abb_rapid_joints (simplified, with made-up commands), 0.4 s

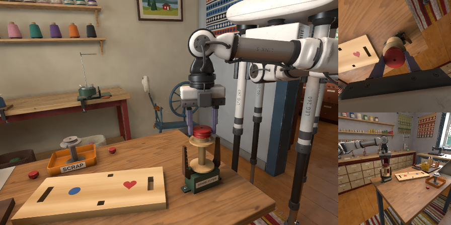R joints -55 96 79 108 80 99 80, 709 5 183, 0 0 -100, -72 70 0, 53. Torso joints 641. Base. Camera 1096 280 385, -66 -69 -30, -71 70 -5
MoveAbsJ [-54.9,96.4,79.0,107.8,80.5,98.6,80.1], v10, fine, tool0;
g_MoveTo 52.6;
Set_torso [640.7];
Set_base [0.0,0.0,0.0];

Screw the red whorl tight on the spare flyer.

MoveAbsJ [-54.5,95.8,78.4,107.6,81.0,99.4,132.4], v10, fine, tool0;
g_MoveTo 42.8;
Set_torso [638.9];
Set_base [-0.1,0.2,0.0];
